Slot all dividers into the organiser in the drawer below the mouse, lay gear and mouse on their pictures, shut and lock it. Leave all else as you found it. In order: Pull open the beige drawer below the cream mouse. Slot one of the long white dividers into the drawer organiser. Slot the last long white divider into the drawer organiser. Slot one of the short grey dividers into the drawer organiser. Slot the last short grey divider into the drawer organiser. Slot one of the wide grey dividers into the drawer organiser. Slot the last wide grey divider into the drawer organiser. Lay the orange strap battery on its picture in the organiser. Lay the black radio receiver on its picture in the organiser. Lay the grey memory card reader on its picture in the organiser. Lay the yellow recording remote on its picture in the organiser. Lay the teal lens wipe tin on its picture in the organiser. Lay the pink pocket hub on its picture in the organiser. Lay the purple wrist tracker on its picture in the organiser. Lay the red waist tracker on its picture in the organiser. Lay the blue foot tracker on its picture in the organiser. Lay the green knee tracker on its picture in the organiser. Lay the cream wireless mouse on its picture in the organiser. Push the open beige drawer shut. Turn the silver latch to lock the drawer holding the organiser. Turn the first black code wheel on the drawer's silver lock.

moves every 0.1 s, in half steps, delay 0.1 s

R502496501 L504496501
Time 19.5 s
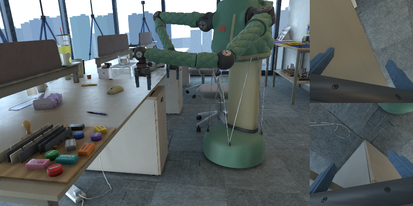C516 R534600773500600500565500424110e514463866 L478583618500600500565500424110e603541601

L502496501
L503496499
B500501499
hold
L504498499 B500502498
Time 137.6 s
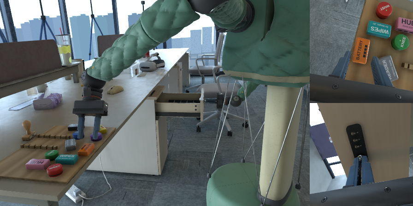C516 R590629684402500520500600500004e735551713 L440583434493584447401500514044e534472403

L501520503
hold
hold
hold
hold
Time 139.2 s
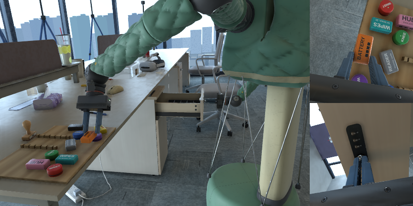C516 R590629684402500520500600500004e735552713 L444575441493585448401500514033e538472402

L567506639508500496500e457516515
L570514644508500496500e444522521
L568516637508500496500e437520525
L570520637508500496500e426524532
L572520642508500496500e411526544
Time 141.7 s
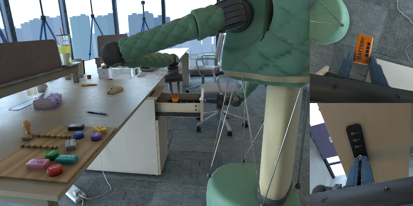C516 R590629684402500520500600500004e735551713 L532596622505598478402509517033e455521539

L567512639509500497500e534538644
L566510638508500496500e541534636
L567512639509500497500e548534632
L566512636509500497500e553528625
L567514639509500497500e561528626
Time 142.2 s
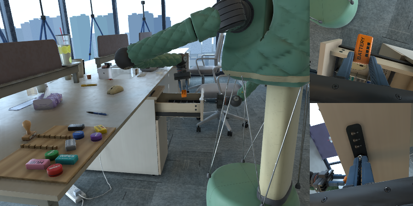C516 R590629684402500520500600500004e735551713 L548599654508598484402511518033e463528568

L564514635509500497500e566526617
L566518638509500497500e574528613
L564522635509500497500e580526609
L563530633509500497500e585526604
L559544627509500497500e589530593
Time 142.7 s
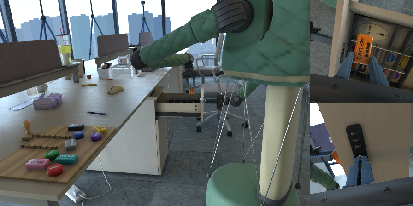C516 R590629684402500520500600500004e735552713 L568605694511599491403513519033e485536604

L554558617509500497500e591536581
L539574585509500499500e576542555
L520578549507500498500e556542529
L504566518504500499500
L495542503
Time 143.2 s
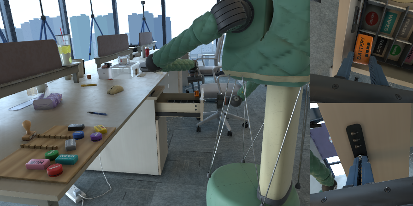C516 R590629684402500520500600500004e735552713 L579622716514599496403514520033e501544616

L495520496
hold
hold
hold
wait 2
L497498495
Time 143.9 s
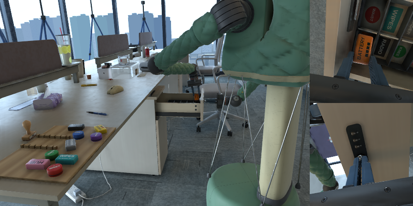C516 R590629684402500520500600500004e735552713 L578626716513599497403514520033e502546616

L496498494
hold
hold
hold
L502510501
L502526501
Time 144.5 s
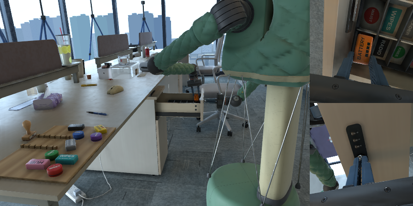C516 R590629684402500520500600500004e735551713 L578627716513599497403514520033e501546615

L503538499
L501538498
L501532498
L501522498
L501510498
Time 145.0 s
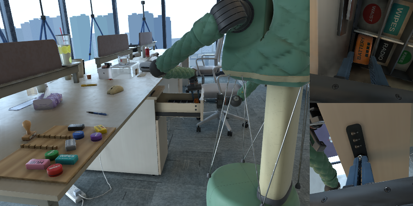C516 R590629684402500520500600500004e735551713 L578637716513599497403514520033e505551615

hold
hold
L501498498503502499511
hold
L501498498500500500500
hold
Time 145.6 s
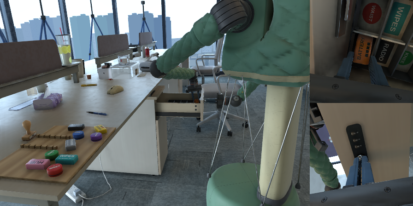C516 R590629684402500520500600500004e735552713 L578637716514599497403514520044e505551615

L498486499
L494464498e492482506
L485432493e476466502
L473402480500500500500e458454494
L456394454496498501500
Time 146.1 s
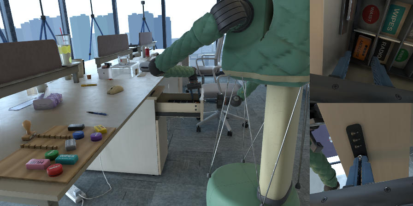C516 R590629684402500520500600500004e735551713 L576628716513599497403514520044e499545614

L441404423493498502500
L427422402492498504500
L423436390492498504500e417460420
L421442385492498504500e421458414
L421448385491498503500e427462410
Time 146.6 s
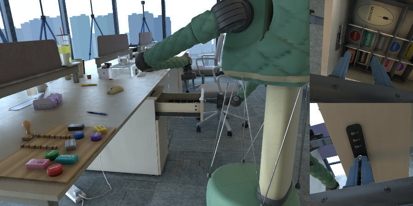C516 R590629684402500520500600500004e735551713 L560607694511599493402512518044e478533595

L419452382491498503500e431466403
L419456382491498503500e437466399
L418458380492498504500e441464392
L418460380492498504500e447464387
L420466380491498501500e454466385
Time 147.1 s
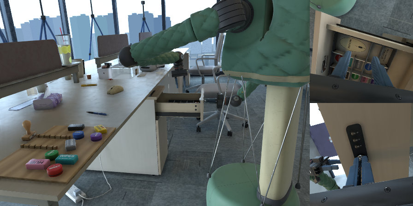C516 R590629684402500520500600500004e735551713 L539595665508599487402510515044e461524567

L420466380491498503500e459462383
L418468380491498503500e465462379
L418470380491498503500e472464375
L418472380491496503500e478462370
L416472379492496504500e486458367
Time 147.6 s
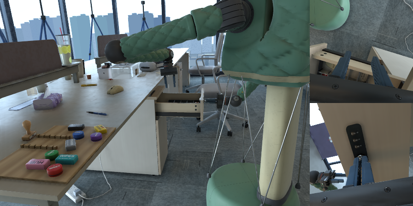C516 R590629684402500520500600500004e735551713 L518587635506598480401509513044e452514535

L416474379492498504500e494460367
L415476377491498503500e501460365
L417476377491498501500e509460366
L417478382493498502500e518464371
L416480379492498504500e525464369
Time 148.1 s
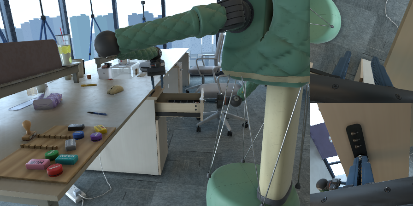C516 R590629684402500520500600500004e735551713 L497581605505597474401507510044e454503499

L415480381492498504500e531464375
L414482378491498503500
L419484384491498503500
L415486381492498504500
L417486383492498504500
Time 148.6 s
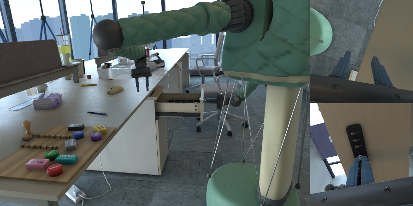C516 R590629684402500520500600500004e735551713 L475577574503595468400505508044e464495467

L417488382492498504500
L417488382492498504500
L417490383492498504500
L415492383492498504500
L415494387492498504500
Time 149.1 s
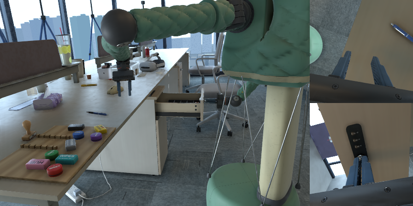C516 R590629684402500520500600500004e735551713 L453575544501593462400503505044e479490444

L416496385492498504500
L416496385491498503500
L415498387491498503500
L414502387492498504500
L415504387492498504500
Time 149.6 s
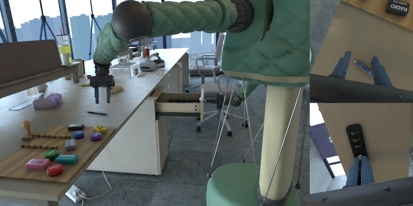C516 R590629684402500520500600500004e735551713 L433575517500590457400502503044e487487434

L419506390492498504500
L431506411495498503500
L445506431495498503500
L465504454
L480502477
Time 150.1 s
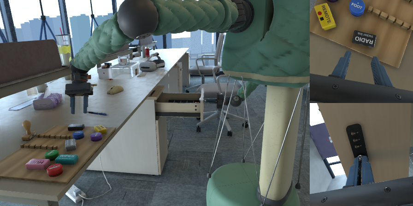C516 R590629684402500520500600500004e735551713 L412578490500588452400501501044e492485429

L494498492
hold
hold
hold
hold
L505496504
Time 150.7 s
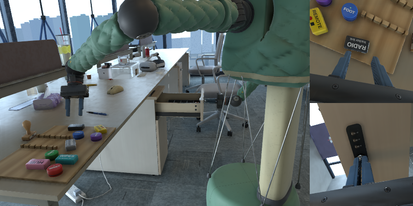C516 R590629684402500520500600500004e735551713 L410578488500587452400500501044e492485429

L507496504
hold
hold
hold
L501496498500490500500
L502496494500480500500
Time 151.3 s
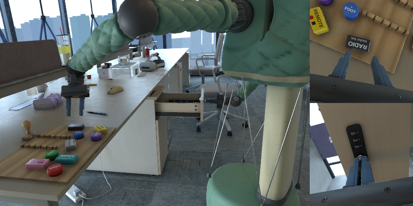C516 R590629684402500520500600500004e735551713 L411578489499587452400500501044e492485429

L503496492500472500500
L503496491499464502500
L501496490499460502500
L501496492500460500500
L503496492500460500500
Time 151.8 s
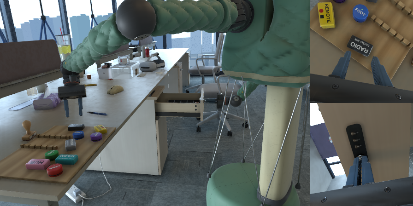C516 R590629684402500520500600500004e735551713 L411578487513587453404499472044e490486431

L503496492500462500500
L503496492500462500500
L501496492500462500500
L501494492500460500500
L501494492500460500500
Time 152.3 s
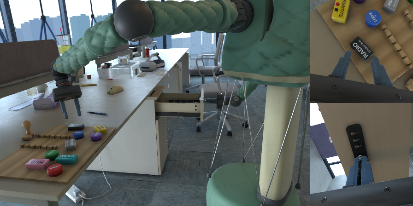C516 R590629684402500520500600500004e735551713 L411578485529587461420500441044e488487433

L501496492500460500500
L500496494500460500500
L500496494500460500500
L500496494500462500500
L500496494500462500500
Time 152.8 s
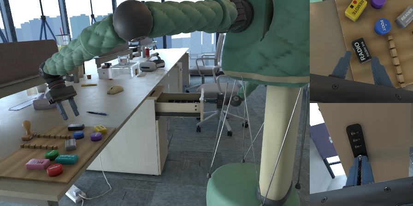C516 R590629684402500520500600500004e735551713 L410578483541587473446500416044e488487433

L500496494499460502500
L500496494499460502500
L500496494500460500500
L499496496500462500500
L497496495500464500500
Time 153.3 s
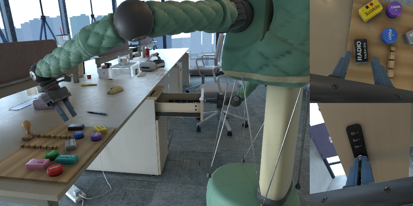C516 R590629684402500520500600500004e735551713 L409578481548587489478499402044e489487432

L499496496500472500500
L499496496500480500500
L503496499500490500500
L502496501
hold
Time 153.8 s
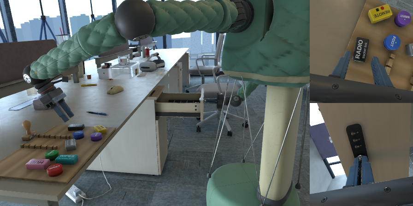C516 R590629684402500520500600500004e735551713 L409578480549587498497499400044e490486432

hold
L504516501501500503500
L504536501
L504542501
L502534501
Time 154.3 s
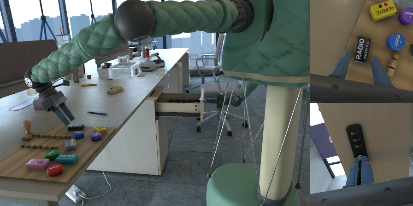C516 R590629684402500520500600500004e735551713 L409584481548587498497500400044e488487433

L503518499
hold
hold
hold
hold
hold
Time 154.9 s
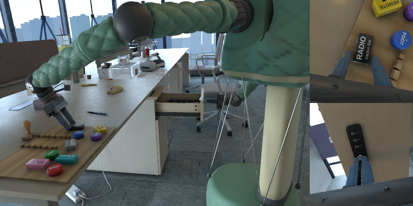C516 R590629684402500520500600500004e735551713 L409587481548588498497500400044e488488433

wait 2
L502496501500500500460
L503496499500500500460
L503496499500500500460
L502496501500500500467
L502496501
hold
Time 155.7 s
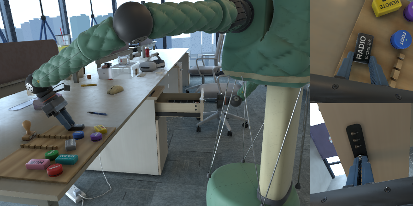C516 R590629684402500520500600500004e735551713 L409587481549587498497500400033e488488433

L503484499
L502464501
L515440513501504503500
L538424538501512504500
L562428567501518504500
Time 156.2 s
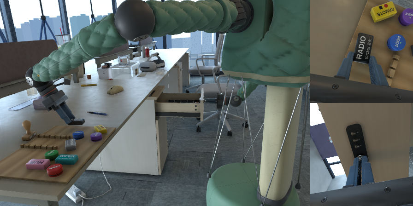C516 R590629684402500520500600500004e735551713 L412577484547588497493500400033e491485430

L580448590501522504500
L588472603501524504500
L592486609503524505500
L590492608503524505500
L592496611503524505500
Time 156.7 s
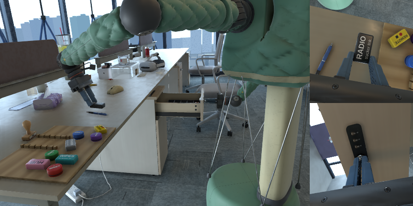C516 R590629684402500520500600500004e735551713 L433570509540591488473500404033e494483428

L587500611503522505500
L585504611504522506500
L585506613504524506500
L586506613504524506500e452524549
L585508613504524506500e445522557
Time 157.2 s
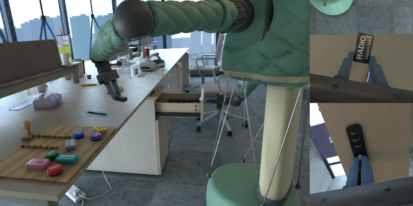C516 R590629684402500520500600500004e735551713 L455572538532593483453500412033e486488436

L582510614504524506500
L586512620504524506500
L589512625504524506500
L580514613504522506500
L580514613504524506500e437538607
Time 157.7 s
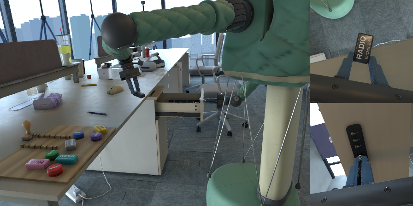C516 R590629684402500520500600500004e735551713 L476576567523595480436500423033e471496456

L580516613505524504500e438538621
L579518617505524504500e442544630
L577520617507524504500e449544633
L577518617507524504500
L577518617507524504500
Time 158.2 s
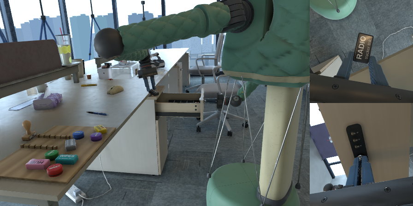C516 R590629684402500520500600500004e735551713 L493580594516597480422500437033e459504481

L577522617507522504500
L573522615508522503500e482540648
L574524618508524503500
L574524618508524503500
L573526617508524503500
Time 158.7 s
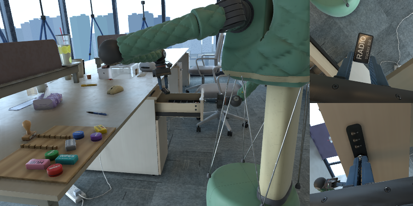C516 R590629684402500520500600500004e735551713 L515587628508598483410500457033e453517526

L573526617508524503500e517534649
L573528617508524503500e526530648
L571528616508522503500e533526642
L571530616508524503500
L570530618508524503500
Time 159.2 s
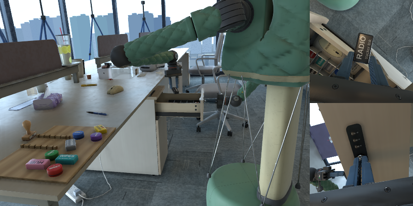C516 R590629684402500520500600500004e735551713 L533595659503599487403500477033e460525563

L569532620508524501500
L567534620508524501500e561526622
L564536616508524501500e563520614
L562538616510524501500e569520610
L562542616508524501500e576524606
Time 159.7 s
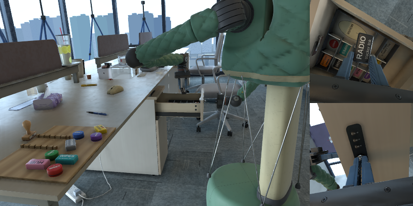C516 R590629684402500520500600500004e735551713 L551605690500600493400500498033e476531594

L564546618509524499500e582524601
L562552616509524499500e588526597
L551558599509520499500e581528578
L538564576509518499500
L520560547506514500500
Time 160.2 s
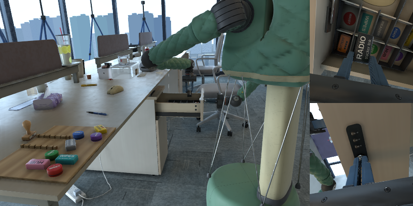C516 R590629684402500520500600500004e735552713 L564618715500600498401500516033e493536613

L508548520
L499528504
hold
hold
hold
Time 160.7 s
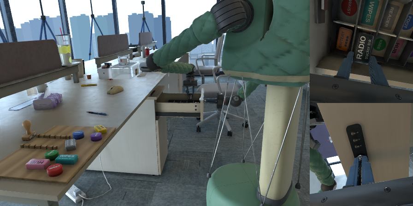C516 R590629684402500520500600500004e735551713 L566627720500600500402500521033e500541617

hold
hold
L499498496
L497498495
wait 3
L499512497
L499528496
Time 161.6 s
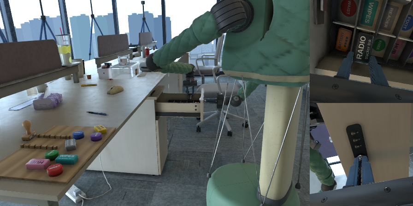C516 R590629684402500520500600500004e735551713 L566627720500600500402500521033e500541617

L499538496
L499538497
L501532498e517516506
L501524498e515510507
L501510498
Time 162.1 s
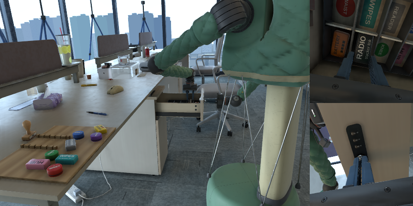C516 R590629684402500520500600500004e735552713 L566637719500600500402500521033e502546616

hold
hold
L501498498500498500511
hold
hold
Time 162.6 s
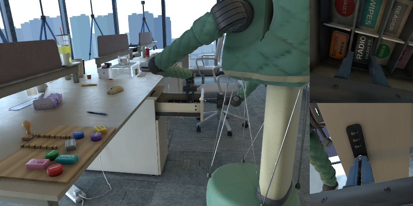C516 R590629684402500520500600500004e735552713 L566638719500600500402500520033e502546616

hold
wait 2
L501484498
L501464498
L492440480
L476420446496496499500
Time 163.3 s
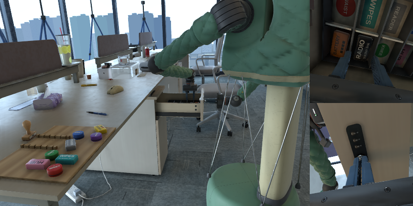C516 R590629684402500520500600500004e735551713 L566635719500600500402500520044e501545616

L458412412494494500500e425460447
L448418390493494502500e416458430
L444434378493494502500e418464418
L441440368491492501500e420470406
L439446368492492499500e424470401
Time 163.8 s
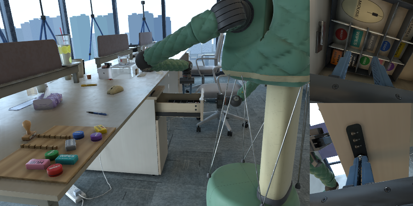C516 R590629684402500520500600500004e735551713 L556616698499600496401500516044e482535601

L439450368492492499500e429470396
L437454367491492501500e437470392
L437454367491492501500e443468388
L436456365491492501500e445466380
L436460365492492499500e451464376
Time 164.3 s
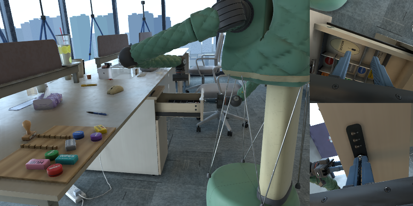C516 R590629684402500520500600500004e735551713 L538602661499599490400500508044e461525566

L436462365492492499500
L436462365491494501500
L436464365491494501500
L432466363492492499500e481456355
L433468366492492499500e489452355
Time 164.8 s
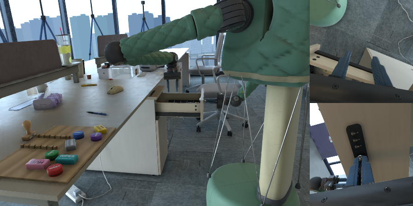C516 R590629684402500520500600500004e735551713 L522593627499599484400500502044e453515530

L432468363492492499500
L433470361492492499500
L433472366492492499500
L431472365492492499500e531450346
L431474365492494499500
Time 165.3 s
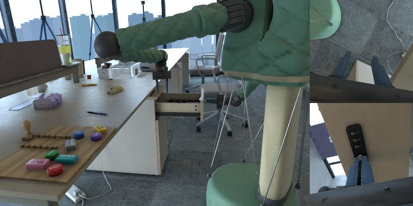C516 R590629684402500520500600500004e735551713 L505586593502597477400500495044e456503489

L431474365492494499500
L434478368492492499500
L431478367491492501500
L432480370491492501500
L430480369492492499500
